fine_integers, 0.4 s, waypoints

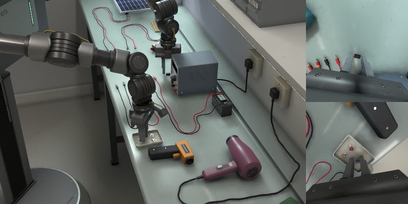R 654 -53 20, 0 0 -100, 7 -100 0, 17. L 557 409 21, 3 -8 -100, 93 37 0, 26. Camera 1246 -1245 1051, -35 76 -55, 91 41 -2
65448,-5343,1958,31376,1141,33,1747,55726,40870,2126,17162,25447,-776,2575

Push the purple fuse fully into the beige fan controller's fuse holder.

65445,-5330,1336,31386,1156,26,1747,55744,40900,1521,17147,25437,-750,2575
